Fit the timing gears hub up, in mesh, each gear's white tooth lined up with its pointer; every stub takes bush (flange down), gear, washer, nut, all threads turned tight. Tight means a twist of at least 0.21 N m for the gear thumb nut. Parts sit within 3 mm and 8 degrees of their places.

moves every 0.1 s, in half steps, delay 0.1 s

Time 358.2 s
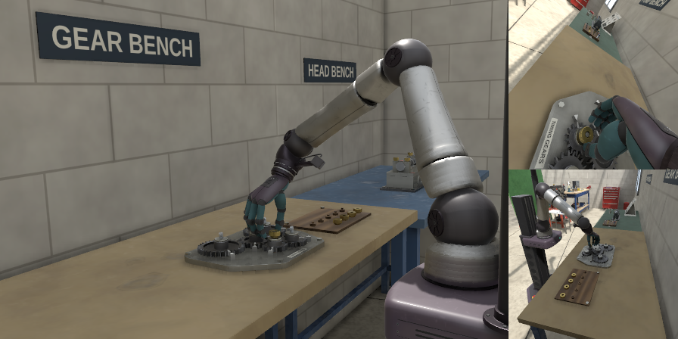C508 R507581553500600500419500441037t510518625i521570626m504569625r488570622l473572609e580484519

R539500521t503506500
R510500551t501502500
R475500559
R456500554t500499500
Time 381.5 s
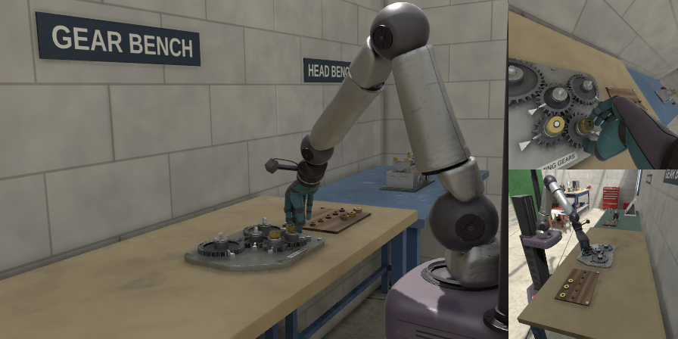C508 R524580565500600500477500597032t515524624i521572626m504570625r488571622l472573609e562474477

R434500506i500499500m500501500
R440498473
R458498451t508508500
R507500455t505508499
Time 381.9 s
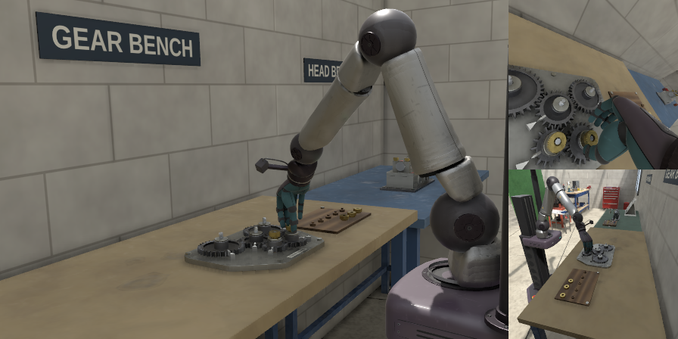C508 R516581568500600500476500597037t512518625i521569626m504570625r488571622l472573609e557476478

R547498472t501502500
R571498502
R571500522t499499500
R541500539m500492499
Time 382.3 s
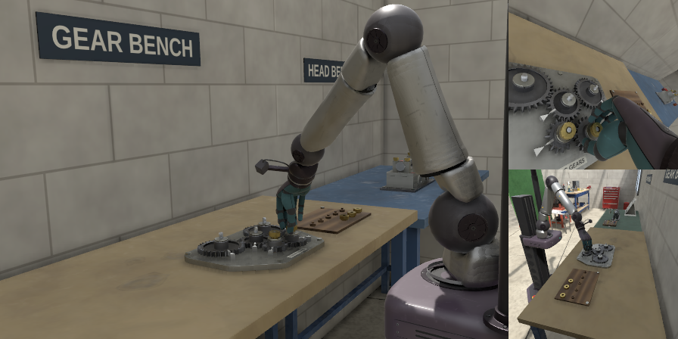C508 R519580563499600501476499597034t516524624i521570626m504576627r488571622l472573609e560474474

R502502546m500496499
R457500531i499497499m500499500
R436500506m500501500
R440498471i500501500
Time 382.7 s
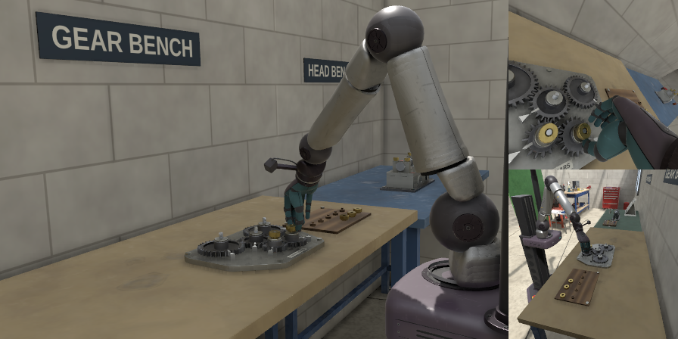C508 R522581569500600500477500597033t513521624i521569625m504569625r488571622l472573609e560475480

R458498453t507508500i500501500
R505500455t505508499
R547498472t501502500
R570498500
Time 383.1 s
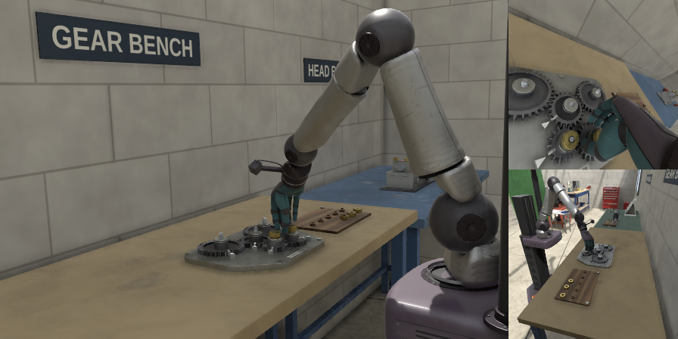C508 R514581564500600500476500597031t515524624i521570625m504570625r488571622l472573609e557476475

R575500519
R557502519m500492498
Ri499494500m500496499
Ri500495500m500499500
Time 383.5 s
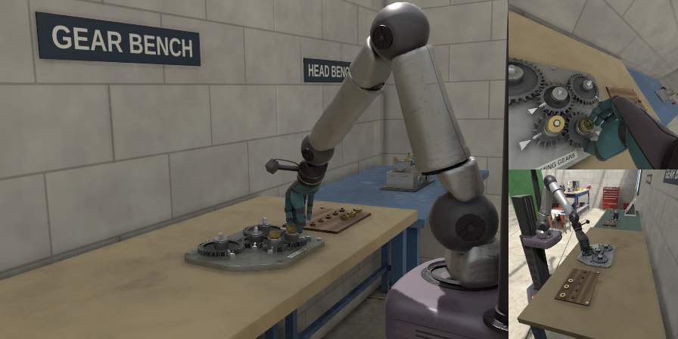C508 R525581565500600500477500597032t515524624i521573626m504570625r488571622l472573609e563473476

R502498502i500499500m500501500
hold
R502498502
hold
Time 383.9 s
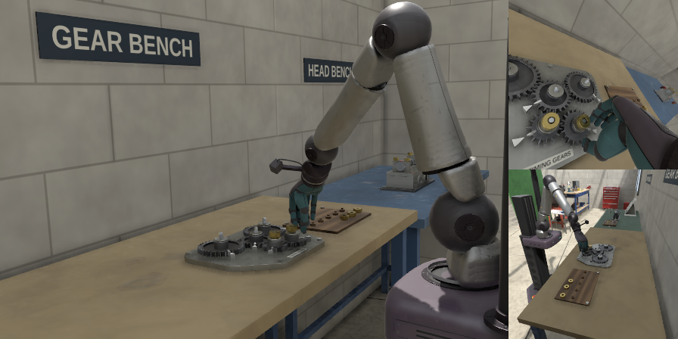C508 R526581565500600500477500597031t515524624i521569625m504570625r488571622l472573609e563473477

R493498511
R479498529
R459498531
R440500517
R436500486
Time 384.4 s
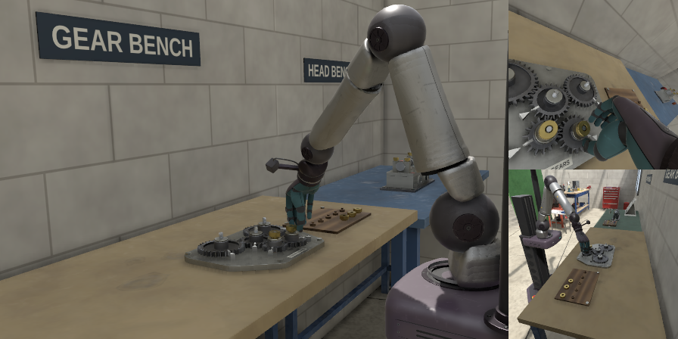C508 R523581569500600500477500597031t515524625i521569625m504570625r488571622l472573609e561474479

R445500458
R480498452t508510499
R527500460t502504499
R561498487t500501500
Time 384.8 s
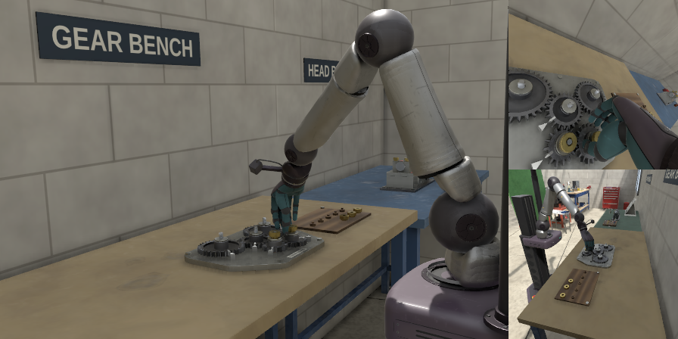C508 R514581565500600500476500597031t515524624i521569625m504570625r488571622l472573609e556476476

R574500511t499499500
R560502531m499494499
R523502544m500494499
R479500539i499495499m500498500
